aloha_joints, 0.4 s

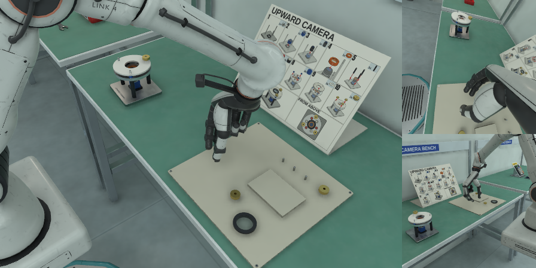R joints 20 27 98 4 73 -104, 548 -106 80, -34 -12 -93, 54 79 -30, 37, tips 21 37 177, 34 95 178, 9 95 178, -14 57 94, -30 56 84. Torso joints 503. Camera 101 -565 720, 48 56 -68, 76 -65 0
[0.355, 0.471, 1.714, 0.074, 1.279, -1.808, 0.27, 0.021, 0.037, 0.177, 0.034, 0.095, 0.178, 0.009, 0.095, 0.178, -0.014, 0.057, 0.094, -0.030, 0.056, 0.084, 0.503]

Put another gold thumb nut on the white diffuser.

[0.621, 0.486, 1.780, 0.295, 1.322, -2.470, 0.27, 0.021, 0.037, 0.177, 0.034, 0.095, 0.178, 0.009, 0.096, 0.178, -0.014, 0.057, 0.094, -0.030, 0.056, 0.084, 0.503]
